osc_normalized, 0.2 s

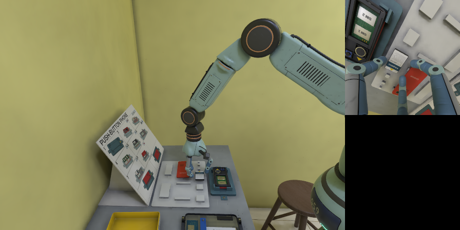R 454 -199 42, -1 0 -100, 100 1 -1, 52, tips 0 -46 147, 24 14 148, -24 14 148. Base. Camera 449 570 573, 11 -93 -34, -99 -9 -6

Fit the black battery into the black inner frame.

[0.000, 0.000, 0.000, 0.000, 0.000, 0.000, 0.39, 0.000, 0.000, 0.000, -0.009, -0.004, -0.003, 0.008, -0.005, -0.002, 0.000, 0.000, 0.000]
